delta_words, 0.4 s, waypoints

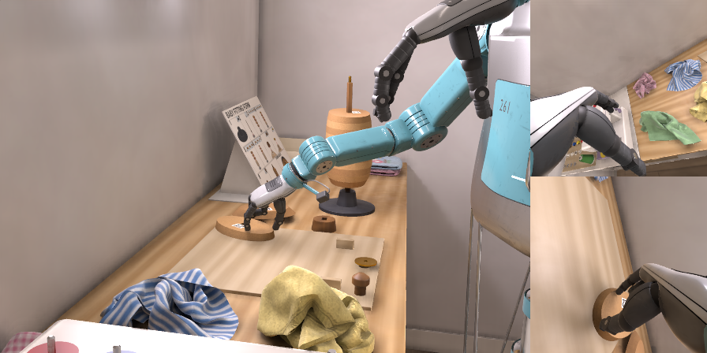R 3 467 1423, -12 91 41, -97 -2 -23, 35, tips 15 13 126, 16 80 127, 6 45 65. L 188 87 693, 0 100 0, 99 0 13, 96, tips 15 12 123, 21 -106 124, 4 -106 125. Base. Camera 1289, 1 24 97, 100 -2 0

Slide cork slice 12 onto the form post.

R left 27 up 32 away 50 tipaway 1 ccw 13 tipright 3 open 37t500474497i500525497m500499510 L right 0 B500500500
